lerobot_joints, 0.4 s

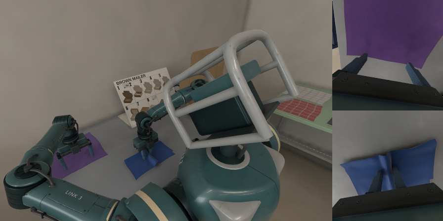R joints 105 15 -108 99 -77 75 81, 411 -6 14, 0 0 -100, -1 -100 0, 28. L joints 102 35 -108 67 -76 84 -150, 579 258 40, 0 0 -100, 0 -100 0, 107. Torso joints 267. Base. Camera -99 308 624, 65 -56 -52, -66 -75 -2
{"right_j1.pos": 105.5, "right_j2.pos": 14.7, "right_j3.pos": -107.6, "right_j4.pos": 99.3, "right_j5.pos": -76.7, "right_j6.pos": 74.7, "right_j7.pos": 80.9, "right_grip.pos": 26, "left_j1.pos": 102.4, "left_j2.pos": 34.7, "left_j3.pos": -107.8, "left_j4.pos": 66.8, "left_j5.pos": -76.3, "left_j6.pos": 84.5, "left_j7.pos": -150.4, "left_grip.pos": 97, "t1.pos": 266.7, "forward.pos": 0.0, "left.pos": 0.0, "turn_left.pos": 0.0}

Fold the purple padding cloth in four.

{"right_j1.pos": 105.5, "right_j2.pos": 14.9, "right_j3.pos": -107.8, "right_j4.pos": 100.2, "right_j5.pos": -77.0, "right_j6.pos": 74.3, "right_j7.pos": 81.7, "right_grip.pos": 13, "left_j1.pos": 101.8, "left_j2.pos": 34.6, "left_j3.pos": -109.3, "left_j4.pos": 67.0, "left_j5.pos": -76.1, "left_j6.pos": 82.6, "left_j7.pos": -150.3, "left_grip.pos": 97, "t1.pos": 266.5, "forward.pos": 0.0, "left.pos": 0.0, "turn_left.pos": 0.0}
